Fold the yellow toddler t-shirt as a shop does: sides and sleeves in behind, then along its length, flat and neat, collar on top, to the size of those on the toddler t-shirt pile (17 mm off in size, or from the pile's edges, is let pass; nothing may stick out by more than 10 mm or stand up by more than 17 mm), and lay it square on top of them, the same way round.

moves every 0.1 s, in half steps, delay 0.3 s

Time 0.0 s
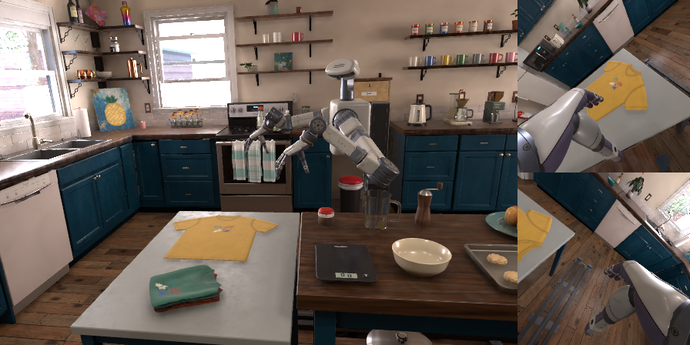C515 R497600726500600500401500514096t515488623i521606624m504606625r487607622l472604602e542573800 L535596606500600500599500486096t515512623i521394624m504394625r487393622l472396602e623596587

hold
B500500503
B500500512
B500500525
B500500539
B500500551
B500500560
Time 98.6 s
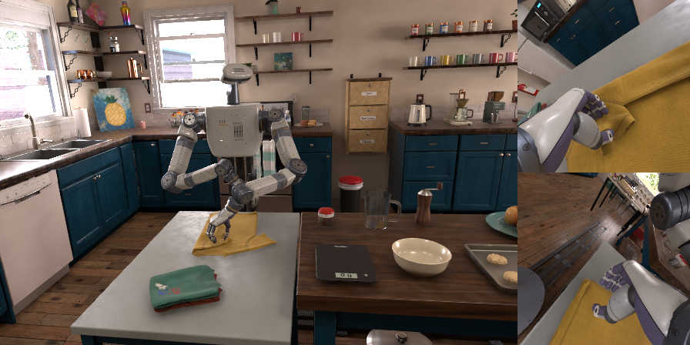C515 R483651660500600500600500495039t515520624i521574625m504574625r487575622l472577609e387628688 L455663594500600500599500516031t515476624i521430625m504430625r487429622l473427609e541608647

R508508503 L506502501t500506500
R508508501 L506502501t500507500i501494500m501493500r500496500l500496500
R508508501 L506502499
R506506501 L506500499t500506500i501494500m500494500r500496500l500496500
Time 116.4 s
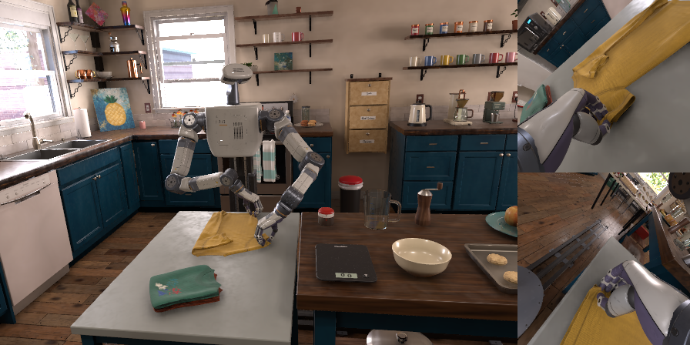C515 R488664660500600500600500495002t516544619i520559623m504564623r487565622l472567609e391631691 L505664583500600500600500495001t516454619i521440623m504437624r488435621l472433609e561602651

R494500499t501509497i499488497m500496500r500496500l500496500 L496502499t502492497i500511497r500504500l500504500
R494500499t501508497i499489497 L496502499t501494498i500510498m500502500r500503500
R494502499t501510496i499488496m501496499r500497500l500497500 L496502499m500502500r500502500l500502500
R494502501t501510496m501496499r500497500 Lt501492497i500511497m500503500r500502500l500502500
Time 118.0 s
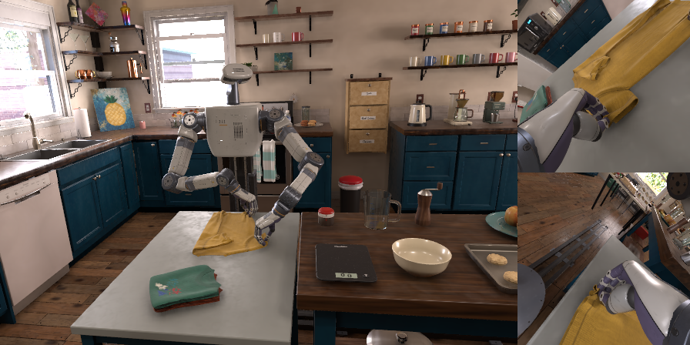C515 R484664661500600500600500495000t515548620i522559625m504557624r487553622l473555610e387630692 L503664583500600500600500495000t517452620i523440626m504445624r488446621l473444609e561602651

Rr500499499 Li497526489
Ri498475489m501488495 Lm500510495
R498502498500500500500 L500500500t504470481l500501500
R498498498500500498500 L498492500500500498500i497526488r500501500
R498496498t506530481i499474488r500499500l500499500 L498484500i496527488m502510496l500501500
R498492500499500496500m500488494 L496476499501500496500
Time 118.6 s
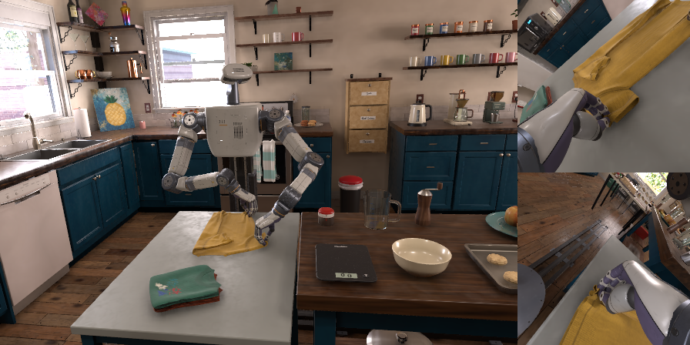C515 R484664661500600500600500495000t515548620i522559626m504557625r487552621l473554609e387630692 L503664583500600500600500495000t517452621i523440626m504446624r488449621l472446609e561602651

R498492502499500496500 L494472501t505469480l500501500
R498492502501500494500 L490470500499500496500m500510495r500501500
R498492500501500496500 L488470500e506484491
R498492500499500496500t506530481m501487494 L486472499501500496500
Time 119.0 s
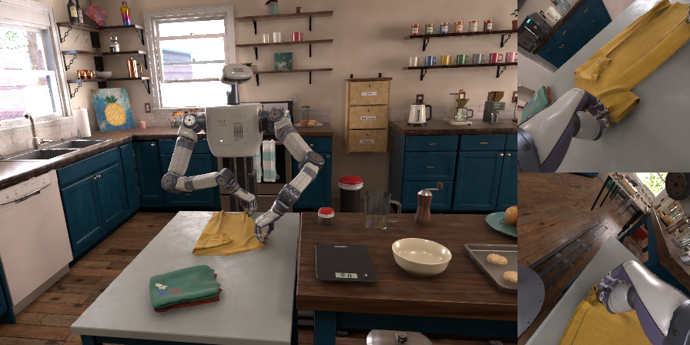C515 R484663660502600500600498495000t515547620i521558626m505557625r487551621l473553610e386630692 L503661583501600500600499495000t517452621i523440626m504447624r488449621l472447609e561601650

R496490499499500494500 L484472501t504468480m502510495l500501500
R496490501r500499500 L478470500501500496500i496528487
R494490501501500494500t506531481i498474488l500499500 L473470501
R494492501499500494500 L469470501499500496500
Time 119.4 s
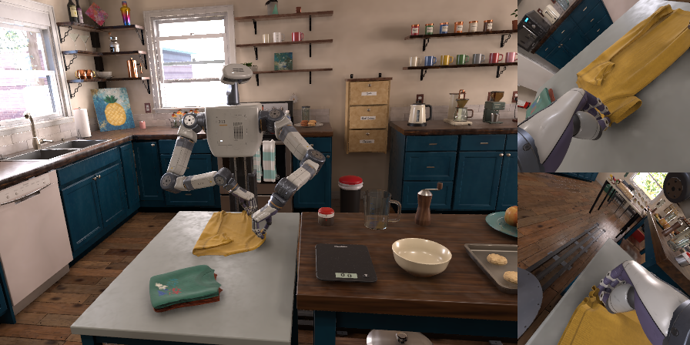C515 R484661661505600500600495495000t515548620i521558626m504556625r487551621l473553609e384630693 L501655583504600500600496495000t517452621i523440626m503448624r488450621l472448609e562598649

R492492499499500494500i498473487 L469472501499500496500
R494492499499500494500t506531480 L465472502
R494492501501500494500 L461474501501500496500
R492492501501500494500 L457476502501500496500
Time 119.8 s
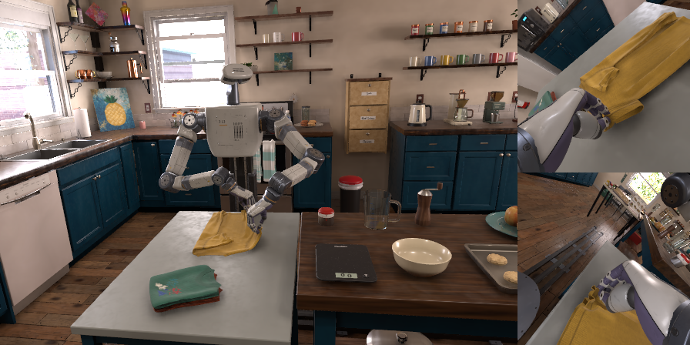C515 R483660661509600500599491495000t515548621i522558626m505557626r487550621l473552610e382629694 L496649584506600500600494495000t518452621i523439627m505447625r488450621l472449609e561596647

R490492500499500494500 L455480502499500496500
R490494500499500494500 L453482502499500496500
R490496500499500494500 L451486501499500496500
R492496501499500492500 L449488501501500494500
